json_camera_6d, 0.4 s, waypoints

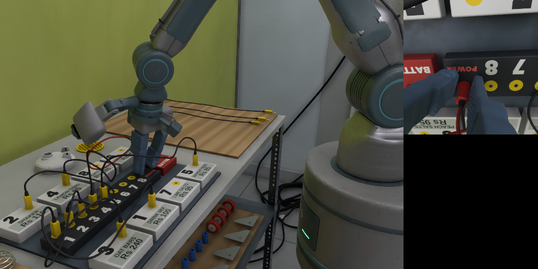R -141 75 852, -18 86 48, -68 24 -69, 18. Base. Camera 1283, 0 -93 -36
{"arm": {"position": [-0.141, 0.075, 0.852], "rotation": [0.707, 0.450, -0.545, -0.684, 0.243, -0.688], "gripper": 0.018}, "base": [0.000, 0.000, 0.000]}

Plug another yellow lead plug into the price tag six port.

{"arm": {"position": [-0.110, -0.056, 0.775], "rotation": [0.708, 0.448, -0.546, -0.684, 0.243, -0.688], "gripper": 0.018}, "base": [0.000, 0.000, 0.000]}
